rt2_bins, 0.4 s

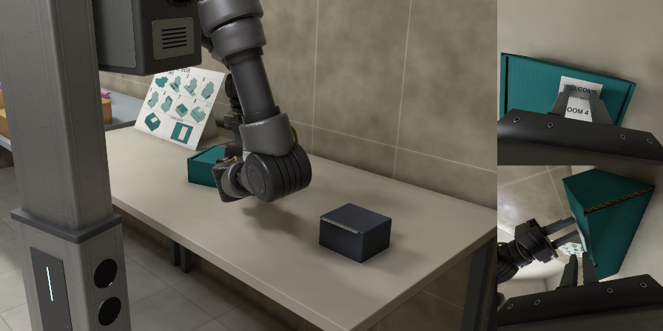R 409 -51 880, 81 57 -16, -18 -2 -98, 10. L 525 -21 871, 17 2 -98, 10 -99 0, 35. Base. Camera -715 -850 1353, 79 52 -34, 55 -83 0

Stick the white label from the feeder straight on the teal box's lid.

0 92 103 146 128 128 128 231 110 127 141 128 128 128 173 128 128 128
